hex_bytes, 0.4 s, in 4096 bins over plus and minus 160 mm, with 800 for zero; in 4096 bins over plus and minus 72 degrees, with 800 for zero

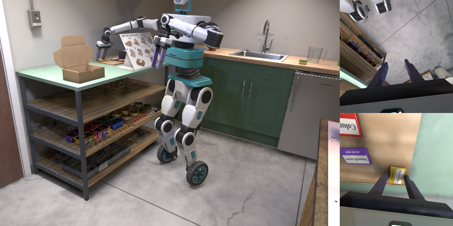R -594 429 2315, -33 91 24, -59 0 -81, 59. L -63 305 1506, -21 97 -13, 53 0 -85, 60. Base. Camera 1307, 2 37 93, 100 -5 0

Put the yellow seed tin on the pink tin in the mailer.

80580380C800800800B1F800800800800800800882800800800
